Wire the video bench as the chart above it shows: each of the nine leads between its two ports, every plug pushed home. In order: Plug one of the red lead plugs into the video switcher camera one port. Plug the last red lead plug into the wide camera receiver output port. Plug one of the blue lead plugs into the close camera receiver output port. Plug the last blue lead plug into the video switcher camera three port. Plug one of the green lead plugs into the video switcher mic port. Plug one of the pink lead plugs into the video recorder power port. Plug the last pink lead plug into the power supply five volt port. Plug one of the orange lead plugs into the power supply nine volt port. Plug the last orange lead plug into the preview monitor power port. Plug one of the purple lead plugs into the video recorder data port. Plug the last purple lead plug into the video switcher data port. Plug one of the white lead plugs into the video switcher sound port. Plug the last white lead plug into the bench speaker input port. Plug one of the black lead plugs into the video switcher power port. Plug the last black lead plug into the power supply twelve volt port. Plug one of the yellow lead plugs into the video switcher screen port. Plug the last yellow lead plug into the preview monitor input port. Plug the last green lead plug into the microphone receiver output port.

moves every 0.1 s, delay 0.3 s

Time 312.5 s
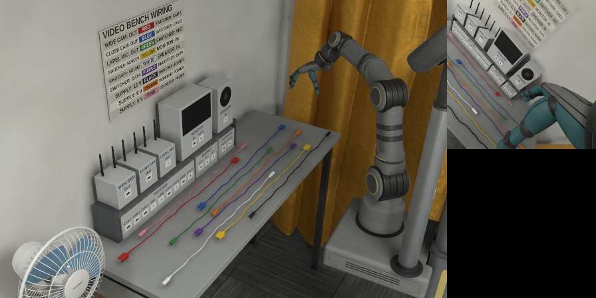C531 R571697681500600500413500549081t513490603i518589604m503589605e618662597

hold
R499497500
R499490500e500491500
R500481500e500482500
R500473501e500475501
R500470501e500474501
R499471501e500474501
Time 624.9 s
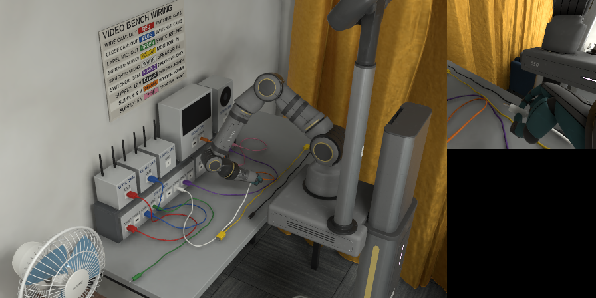C531 R526770647521579558594500466002t514527590i515547592m506537553e537672636

R501481545500478499500i501488492
R498484549500478499500i501488493
R497486552501478500500
R496487552500478500500
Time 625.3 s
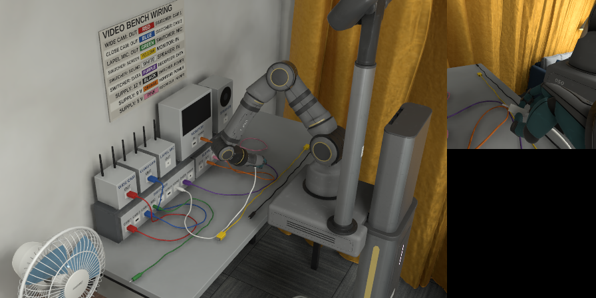C531 R529760659504579562600501493001t514528590i517547592m506537553e546662634

R496488551500478500500
R495489547500478500500
R494491542501478500500
R493494537501478501500
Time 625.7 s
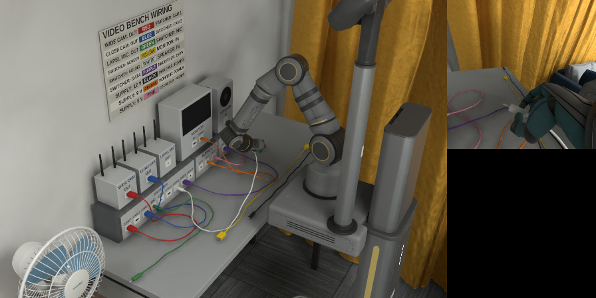C531 R527755676488579560598500519001t514528590i516547592m506537553e553657633

R492497532500477501500
R492498529500477501500
R492498527500478500500
R492498527500478500500
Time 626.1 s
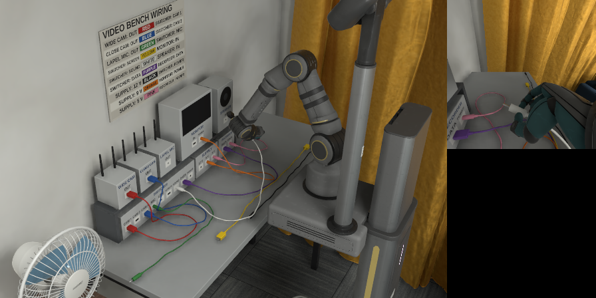C531 R525752691473579555590500545001t514528590i516547592m506537553e559655634

R491499527500478501500
R490499527500479501500
R487500526500482501500
R485501524500486500500
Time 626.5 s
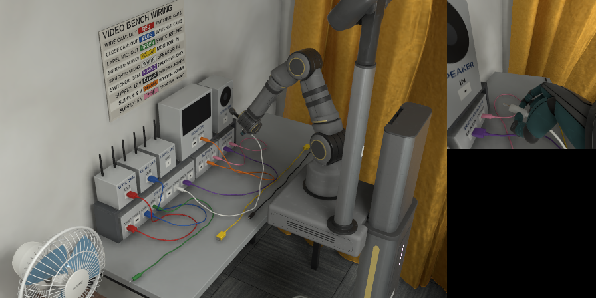C531 R522751701459579546574500567001t514528590i516547592m506537553e562654635

R482502521500491500500
R482502516500495501500
R484503512
R489502508t501508497i501491494
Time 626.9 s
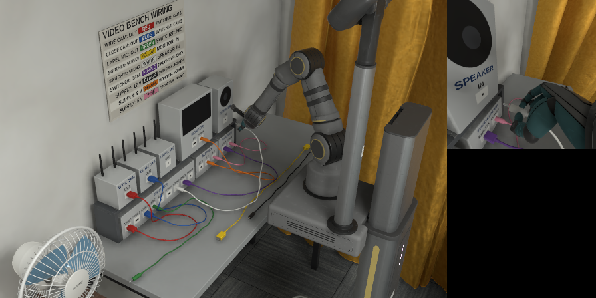C531 R517751709450579535557500582001t514528590i516547592m506537553e563655638

R493500505t501504499i500494497
hold
Rt501505498
Ri501494496
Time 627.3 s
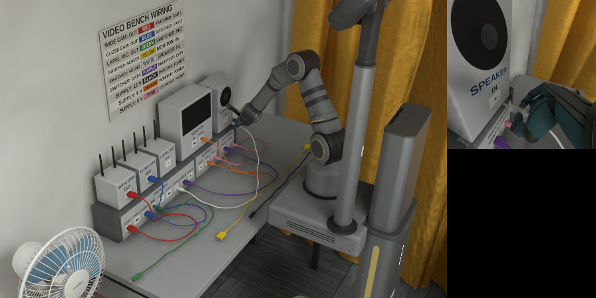C531 R512752714448579533554500584001t514528590i516547592m506537553e561658641

hold
R500500500
hold
hold
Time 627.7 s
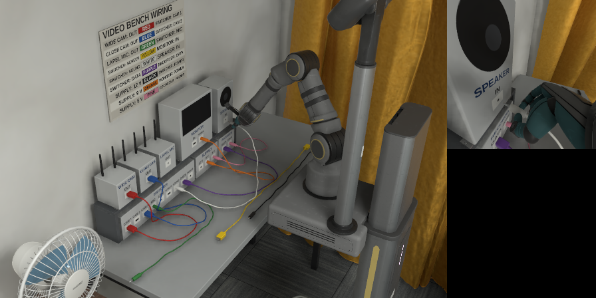C531 R511752715448579533554500584003t514527591i515547592m506537553e561658641

hold
R500501500
hold
hold
hold
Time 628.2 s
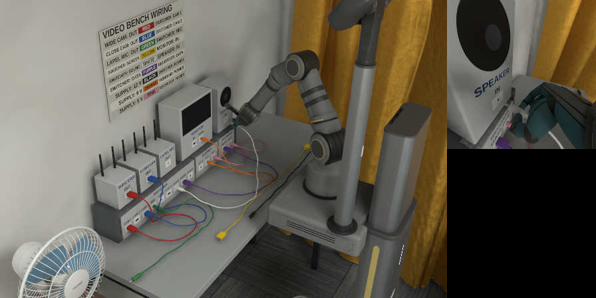C531 R511752715448579533554500584003t514527590i515547591m506537553e561658641

R500497500497500496500
R500495501495501492500e501499499
R500493501493501489500
R500495501493501488500
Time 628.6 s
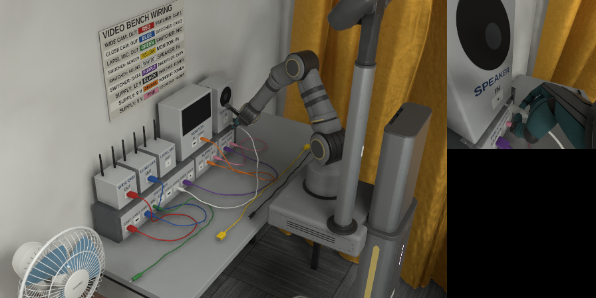C531 R511753715448579533554500584003t514527590i515547591m506537553e561658642

R498496501494501492500
R496498502
R495499503
R495500504500500499500
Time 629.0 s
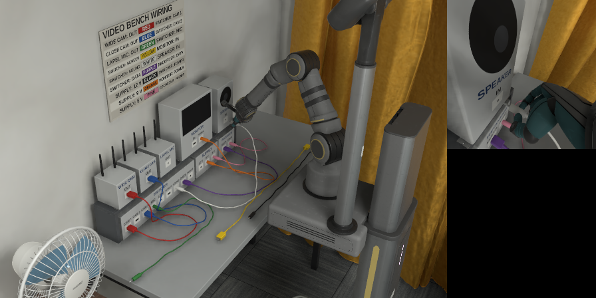C531 R511751715457586528554500584003t514527590i515547591m506537553e561658641

R495500503
R496500503
R497500502
hold
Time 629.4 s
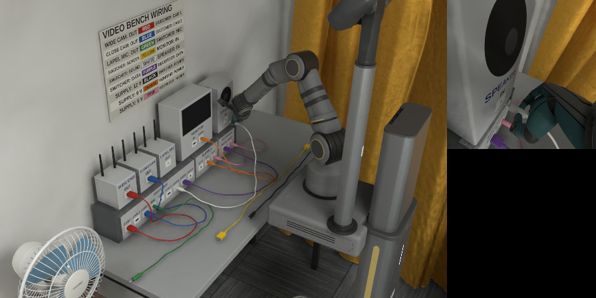C531 R510751715460588526555501583003t514527590i515547591m506537553e560659642

Rt501507498
Rt501508497i501493496
Rt502509496i502492495
Rt502512495i502489494
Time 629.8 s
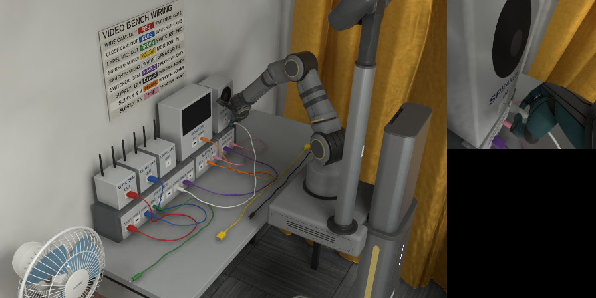C531 R509751716461588526555500583003t514527590i516547591m506537553e560659643

R498499501500499501500t503515493i503487492
R497499501i502486491
R495499501501498501500
R494499502501498502500t503514493
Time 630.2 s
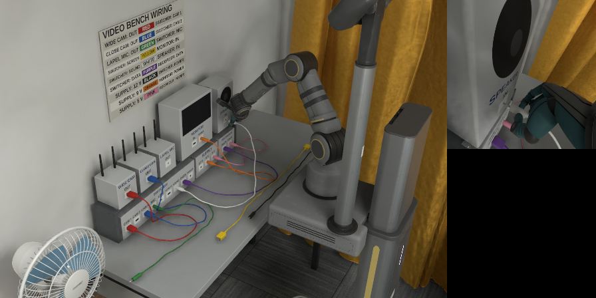C531 R509751716461588526555500583002t514528590i517547591m506537553e560659643

R493499502501497502500
R492499503501497502500
R490500503501497502500
R489500503501497502500
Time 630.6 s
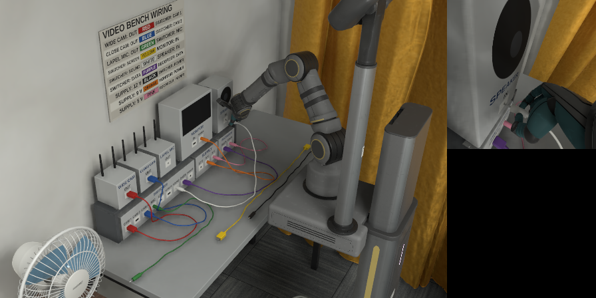C531 R509750716459588526554500584001t513528590i516547591m506537553e560659642

R488500504
R487500504501498501500
R489500504
R489500503
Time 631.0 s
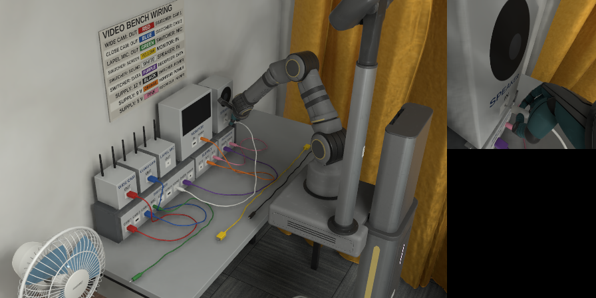C531 R508750717457586526552500585001t511529589i515547591m506537553e560659643

R489500502
hold
hold
hold
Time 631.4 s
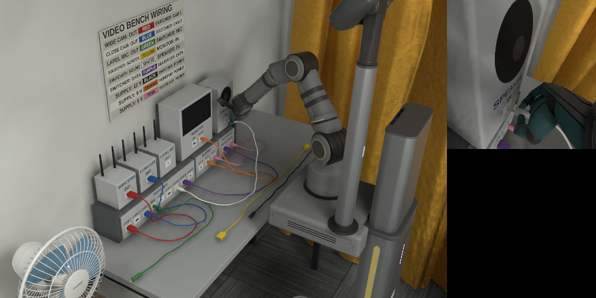C531 R507750718456586526551500586001t509529589i516547591m506538552e560660643

hold
R493500500
R494500499
R497500498
R499500497
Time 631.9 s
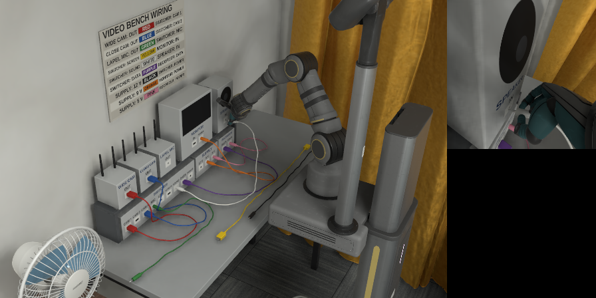C531 R506750718456586526551500586000t509529589i516547591m506538552e559660643

R501500498
R502500498
hold
R500500501t505513493i503488493
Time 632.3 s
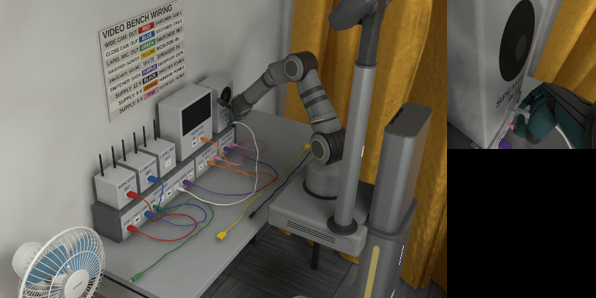C531 R506750717455586526550500586001t510529590i516546591m506538552e560659643

R498500502t503508496i502492496
R497500503t502506497i501494497
R496499503t503507497i501493497
R494499503t503509496i500492495
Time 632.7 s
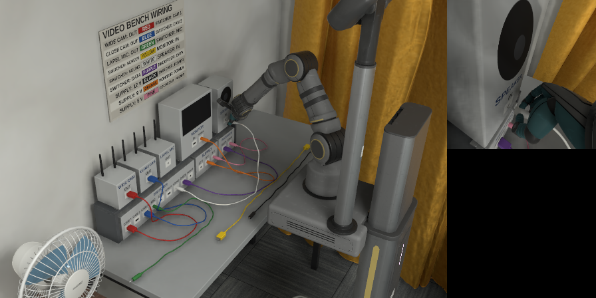C531 R507750717455586526550500586001t512528590i516546591m506538552e560659642

R493499503t504511495i502490494
R492500504t505512495i503489493
R491500504t506513494i503488492
R490500504t507514494i503487492
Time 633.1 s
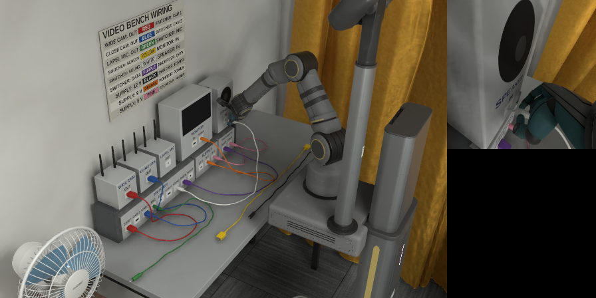C531 R506750717456586526551500586001t510528589i516546591m506538552e560659643

R489500503
R490500503
hold
R494500501
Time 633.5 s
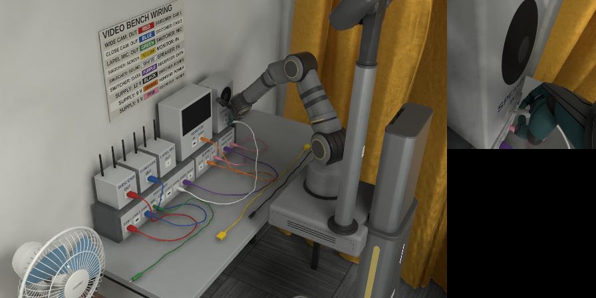C531 R506750718456586526551500586000t507529589i516546590m506538553e559660643

hold
hold
hold
R497500501i502490494
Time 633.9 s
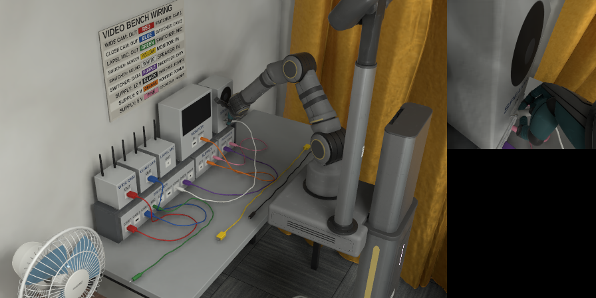C531 R504750719455586526550500586000t505530588i516544590m506538553e559661644

R498500500t512511496i502491495
R500500500t511510496i501492495
R501500499i501493496
R502500499t511509497
R503500499
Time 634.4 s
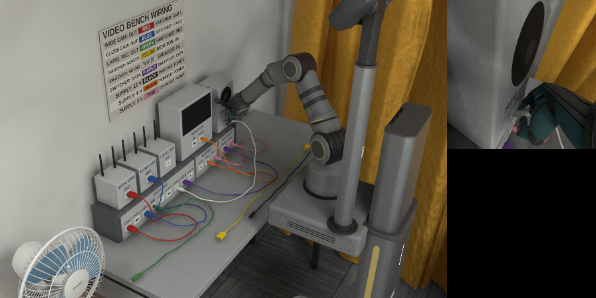C531 R504750719455586526550500587000t505529588i516544590m506538553e559661644

R504500498
R506500498
R508500496t507509496
R509500495t506507497i497493495
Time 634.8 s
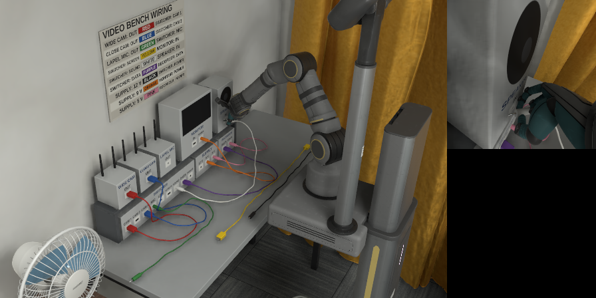C531 R505750718455586526550500587000t509529589i520545591m506538553e559660643

R512500493t504505498i496495497
R513500492t504504499i498496498
R513499492t502505498i501496498
R511500494
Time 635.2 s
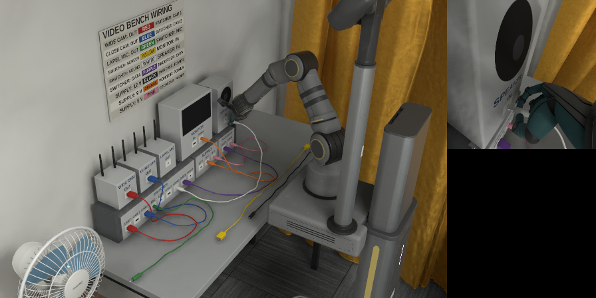C531 R507750717455586526550500586001t513528590i519546592m506538553e560659642

Rt500505498m500500501
hold
hold
R500500500
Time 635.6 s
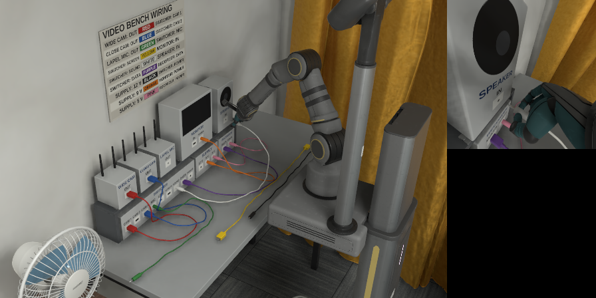C531 R512750714455586526550500586003t515527590i516547592m506538553e562656640

hold
hold
R500499500
hold
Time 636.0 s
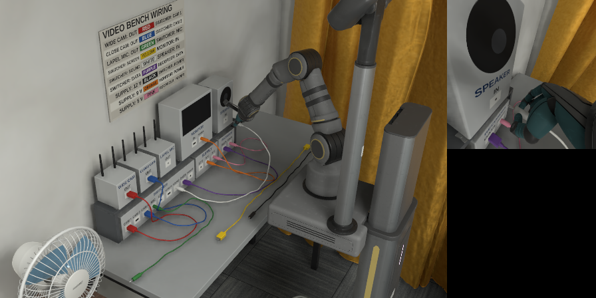C531 R512750714455586526550500586003t514527590i516547592m505538553e563656639

Rt499505498
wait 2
R503499498
R508498496
R515496491
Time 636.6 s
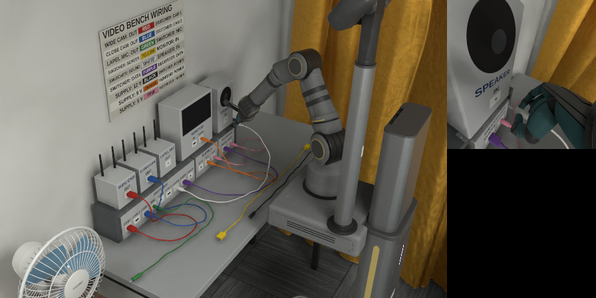C531 R513750713456586526550500586003t513527590i516547592m505538553e563656639

R522496488500501500500
R530500487500505500500
R536506489501509501500
R543515492501515501500
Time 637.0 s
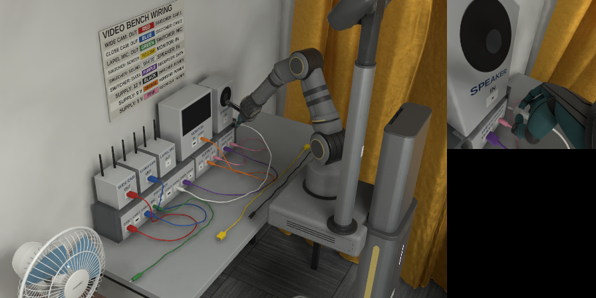C531 R515749712455586526550500586003t512527590i516547592m505538553e564655638

R547521495502519501500
R548525497502522501500
R545525500503522501500
R539523505503523501500
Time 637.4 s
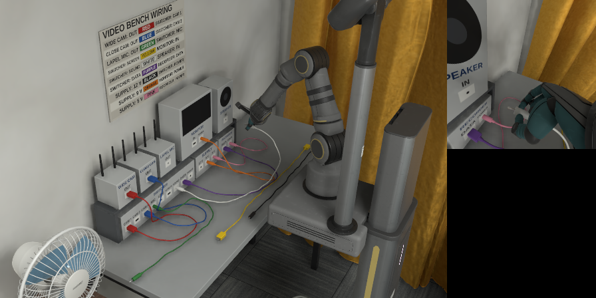C531 R527751708457585531558500581002t512527590i516547592m505538553e567652634

R534520509502523501500
R529518512502523501500
R527517514502523501500
R526518515503523501500
